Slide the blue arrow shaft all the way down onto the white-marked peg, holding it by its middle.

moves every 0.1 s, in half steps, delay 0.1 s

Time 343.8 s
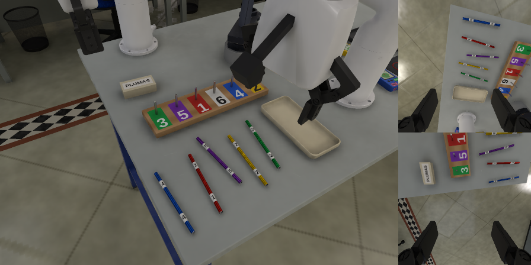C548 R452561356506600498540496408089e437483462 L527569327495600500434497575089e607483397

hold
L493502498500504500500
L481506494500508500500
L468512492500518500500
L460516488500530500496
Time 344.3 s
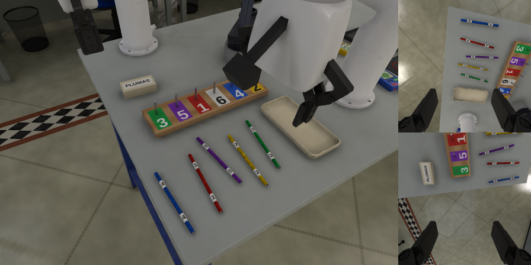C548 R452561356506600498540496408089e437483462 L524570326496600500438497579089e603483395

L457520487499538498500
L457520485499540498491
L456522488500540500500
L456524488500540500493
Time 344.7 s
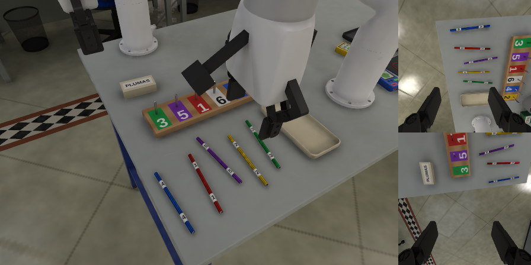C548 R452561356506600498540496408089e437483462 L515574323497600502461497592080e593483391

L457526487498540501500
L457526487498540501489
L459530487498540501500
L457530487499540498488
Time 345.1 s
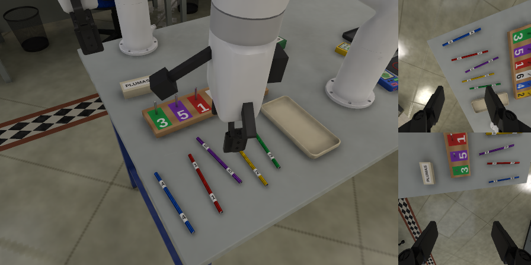C548 R452561356506600498540496408089e437483462 L507580321497600502488498599066e584485388

L460532488499540498500
L462532488498540501487
L466534488498540501500
L463536492498540501488
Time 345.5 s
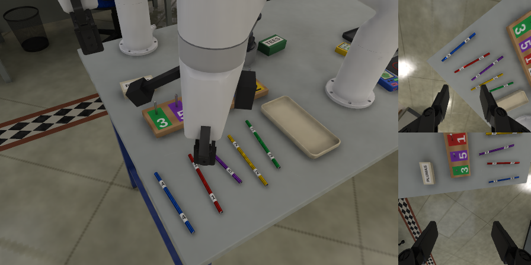C548 R452561356506600498540496408089e437483462 L499586319499600502516499599049e575489384

L465536491500540500500
L470538487500540500491
L471536491498540501500
L471538495498540501494
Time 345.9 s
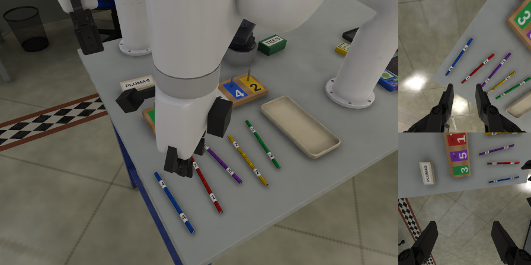C548 R452561356506600498540496408089e437483462 L492593317500600502543499590037e568493380

L477538493498540501500
L480540492498540501500
L479540495498542501500
L483542495498542501500
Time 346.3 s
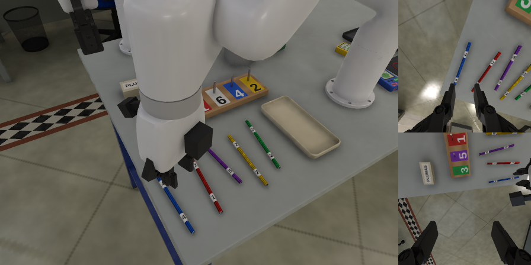C548 R452561356506600498540496408089e437483462 L488601316500600501566500575033e563497377

L488540496498538501500
L490534497498534501500e483514493
L493528498500524500500
L498526501500516500500
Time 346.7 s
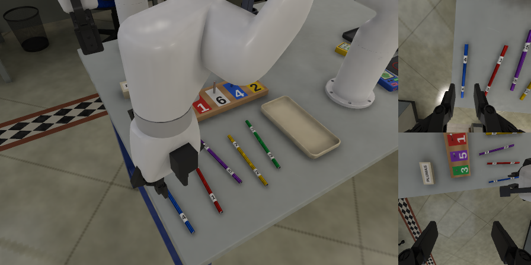C548 R452561356506600498540496408089e437483462 L486608315500600500582500557033e560500375

L499516498
hold
hold
hold
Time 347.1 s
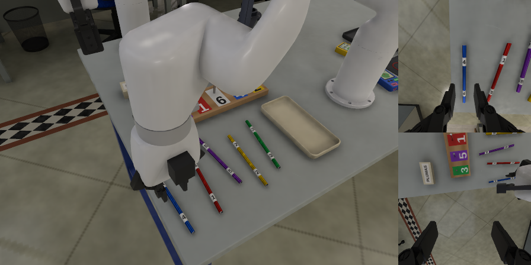C548 R452561356506600498540496408089e437483462 L486611315500600500584500555033e559501374

hold
L500502500500502500500
L500508500
L500518500
L500530500
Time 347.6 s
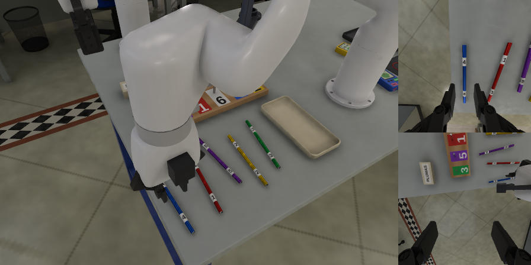C548 R452561356506600498540496408089e437483462 L486612315500600500584500554033e559501374

L499538498
L502538499
L499532498
L500520500
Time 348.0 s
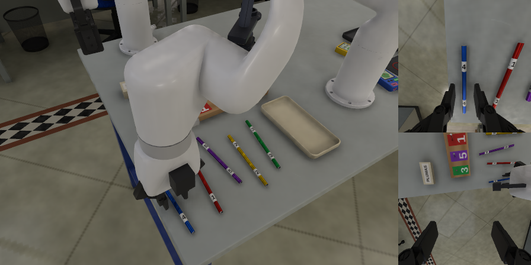C548 R452561356506600498540496408089e437483462 L486619315500600500584500554033e557504372

L500514500
hold
L500502500
hold
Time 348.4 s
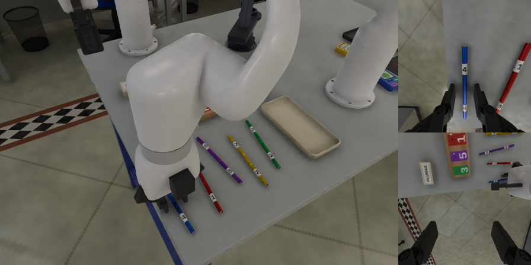C548 R452561356506600498540496408089e437483462 L486621315500600500584500554033e556504371

L500502500500500500467
hold
L500500500
hold
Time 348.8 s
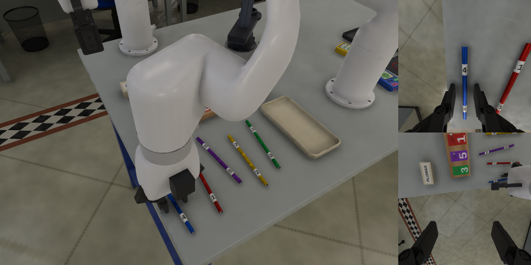C548 R452561356506600498540496408089e437483462 L486621315500600500584500554028e556505371

hold
hold
hold
hold
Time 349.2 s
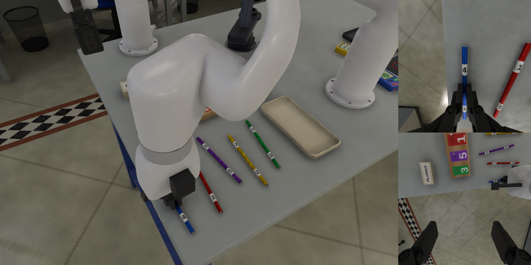C548 R452561356506600498540496408089e437483462 L486621315500600500584500554007e556504371

hold
hold
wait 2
L501482502
L503460508503500501500
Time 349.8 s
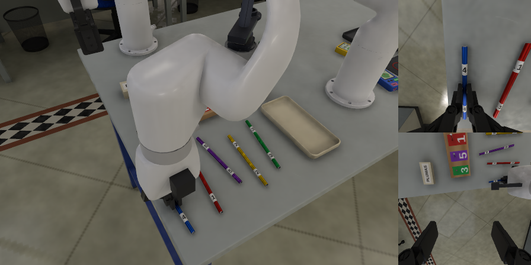C548 R452561356506600498540496408089e437483462 L486621315500600500584500554007e556504372

L505434521509500507500
L512424540519500512500
L518426553527500516500
L518432557532500519500
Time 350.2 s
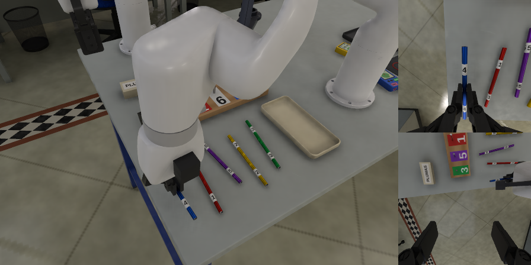C548 R452561356506600498540496408089e437483462 L488608320494600508584501554007e566496374

L520444563534502520500
L522448569533502522500
L522452575533500522500
L522458577533500520500
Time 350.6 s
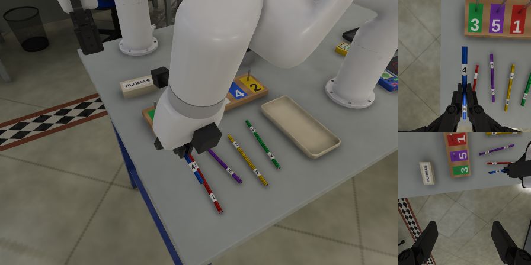C548 R452561356506600498540496408089e437483462 L492597333481594528584501554007e576490378

L524462581534500520500
L524462581534500520500
L526468582533500520500
L524472581533500520500
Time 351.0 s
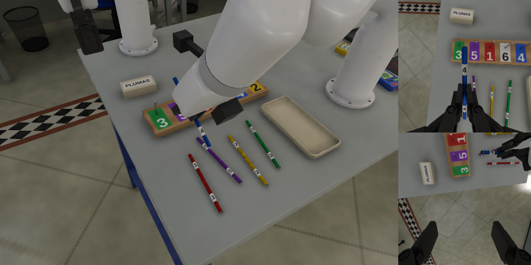C548 R452561356506600498540496408089e437483462 L496589348469582547584500554007e584486384

L524478581533500522500
L523480579535500522500
L524484574535500522500
L523486572535502522500
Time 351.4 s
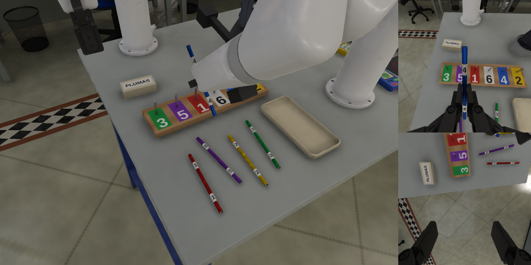C548 R452561356506600498540496408089e437483462 L501585364458565563584500554007e589484388

L521492567535500522500
L520494563533500522500
L518500557535500522500
L516502552536500524500
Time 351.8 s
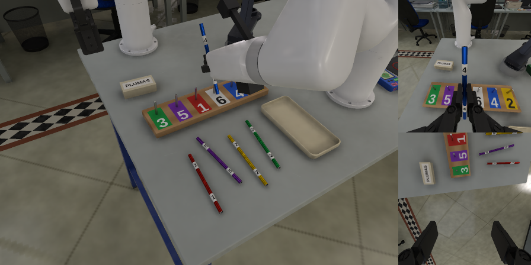C548 R452561356506600498540496408089e437483462 L505583377451543576584500554007e589484387

L513506544536500524500
L511508538535500522500
L509512533533500522500e452528442
L510514528533500520500
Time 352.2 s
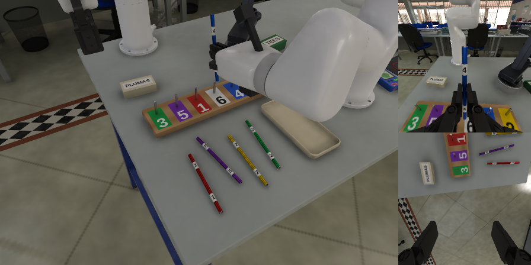C548 R452561356506600498540496408089e437483462 L508584386446516583584500554007e583488378

L507520521522500516500
L505522513
L501518508505500502500
L499512503
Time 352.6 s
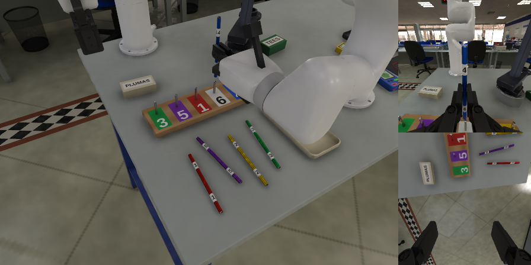C548 R452561356506600498540496408089e437483462 L509587390446500584584501554007e577493370

L500506500500500500500
hold
hold
hold
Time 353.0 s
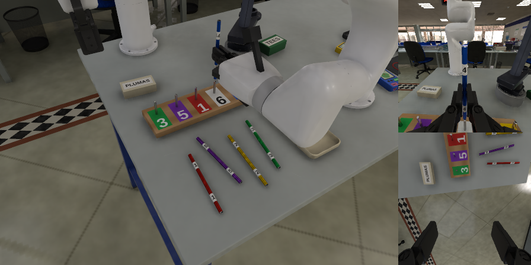C548 R452561356506600498540496408089e437483462 L509589390445500584584500555007e576493370

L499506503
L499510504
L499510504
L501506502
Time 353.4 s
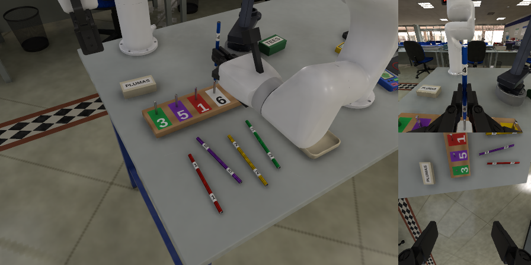C548 R452561356506600498540496408089e437483462 L509590390445500584584500555007e575494369

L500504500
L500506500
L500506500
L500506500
